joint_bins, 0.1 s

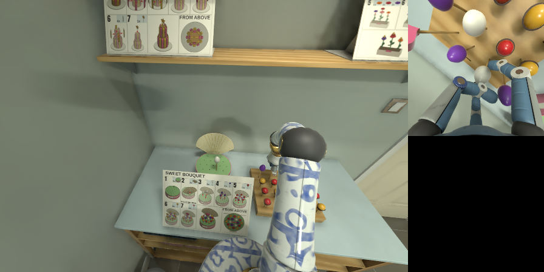R joints 8 42 -6 90 -16 38 -97, 598 -183 954, 13 -28 -95, -10 95 -30, 48, tips 0 28 102, 29 17 146, -29 17 147. Torso joints 594. Base. Camera 25 161 1628, 76 10 -64, 12 -99 0

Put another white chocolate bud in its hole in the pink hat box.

128 128 128 128 128 128 128 79 128 128 128 125 126 129 132 126 129 128 128 128 128
